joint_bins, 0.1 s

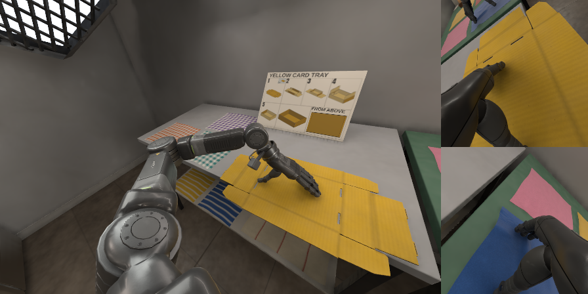R joints 96 32 -85 73 -108 57 -155, 682 -147 854, 1 0 -100, 94 34 1, 96, tips 15 -12 123, 21 106 124, 4 106 125, -13 107 122, -28 104 102. L joints 70 70 -59 113 96 -62 -22, 456 252 837, -1 0 -100, -51 86 1, 96, tips 15 37 107, 26 -141 101, 11 -147 108, -17 -141 102, -30 -124 85. Torso joints 182. Base. Head 55 30. Camera 128 74 1281, 41 71 -58, 81 -57 -13

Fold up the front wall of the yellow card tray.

128 128 128 128 128 128 128 255 128 128 128 128 128 128 128 128 128 128 128 128 128 128 128 126 131 129 130 132 129 125 255 128 128 128 128 128 128 118 120 123 128 128 128 128 128 128 128 128 128 128 128 128
